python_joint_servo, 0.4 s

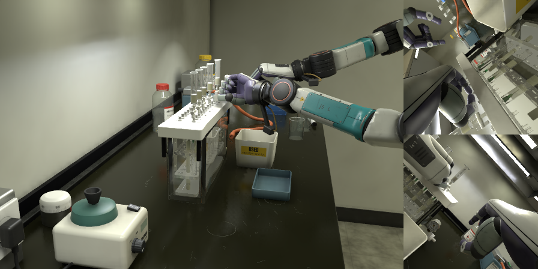R joints 53 53 -75 104 -12 -44 81, 627 -205 182, 60 -1 -80, 79 17 59, 20, tips 15 20 122, 15 75 123, 6 36 87, -9 31 78, -18 32 70. L joints 37 7 -39 72 1 -13 -64, 720 -27 207, 99 14 -4, -14 99 3, 0, tips 18 -39 104, 20 -53 103, 6 -33 73, -8 -29 66, -17 -31 59. Torso joints 578. Camera 496 1062 441, 21 -93 -29, -97 -23 1
right.servo_j([0.921, 0.928, -1.308, 1.810, -0.203, -0.759, 1.406])
right.gripper.move(0.020)
right.move_thumb(0.015, 0.020, 0.122)
right.move_index(0.015, 0.075, 0.123)
right.move_middle(0.006, 0.036, 0.087)
right.move_ring(-0.009, 0.031, 0.078)
right.move_little(-0.018, 0.032, 0.070)
left.servo_j([0.651, 0.124, -0.689, 1.264, 0.015, -0.219, -1.111])
left.gripper.move(0.000)
left.move_thumb(0.018, -0.039, 0.104)
left.move_index(0.020, -0.053, 0.103)
left.move_middle(0.006, -0.033, 0.073)
left.move_ring(-0.008, -0.029, 0.066)
left.move_little(-0.017, -0.031, 0.059)
torso.move(0.578)

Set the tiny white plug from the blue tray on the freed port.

right.servo_j([0.920, 0.929, -1.308, 1.813, -0.204, -0.761, 1.406])
right.gripper.move(0.021)
right.move_index(0.015, 0.076, 0.123)
right.move_little(-0.018, 0.033, 0.070)
left.servo_j([0.648, 0.126, -0.688, 1.269, 0.014, -0.220, -1.111])
left.move_thumb(0.018, -0.043, 0.101)
left.move_index(0.020, -0.050, 0.101)
left.move_ring(-0.008, -0.029, 0.064)
left.move_little(-0.016, -0.031, 0.060)
